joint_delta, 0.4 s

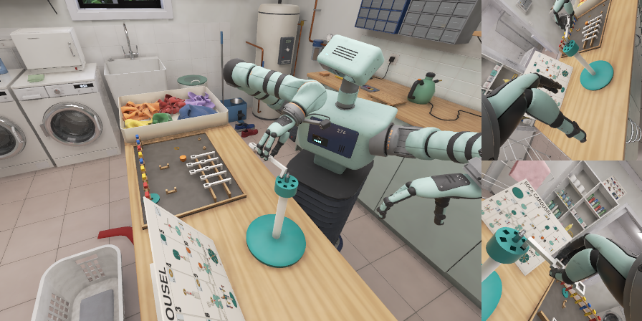R joints 127 48 -77 113 110 -124 142, 500 -36 285, 33 -8 -94, 92 -17 34, 13, tips 13 26 104, 18 52 105, 3 52 105. L joints -55 134 91 74 164 -97 -9, 503 295 308, 1 1 -100, -47 88 0, 81, tips 13 10 103, 18 -89 104, 3 -90 105. Torso joints 200. Base. Camera 935 231 647, -61 -51 -60, -66 75 2

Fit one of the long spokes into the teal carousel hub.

R521485479488546478550487t502518493i499487495m500494497 L501500500500501499501500t500500500 B500500500
